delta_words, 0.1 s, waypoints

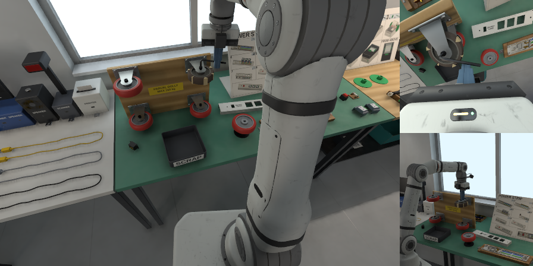R 59 344 583, -1 100 0, 100 1 1, 0. Camera 633, 0 78 62, 100 0 0

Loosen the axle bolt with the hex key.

R left 50 away 90 cw 3 tipright 1 open 1
